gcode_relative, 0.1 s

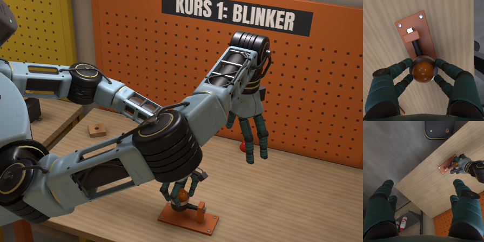R 536 -240 429, 0 0 -100, 0 100 0, 112, tips 19 -66 131, 19 66 131, -19 66 131, -19 -66 131. L 526 -6 89, 0 0 -100, -94 -33 0, 41, tips 19 29 130, 19 -29 131, -19 -29 131, -19 29 131. Base. Camera -45 -951 1067, 43 72 -55, 86 -50 2

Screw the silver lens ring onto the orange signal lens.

T2 G91 G1 X0.3 Y0.5 Z-0.5 A0.0 B-0.1 C-11.4 S26.7
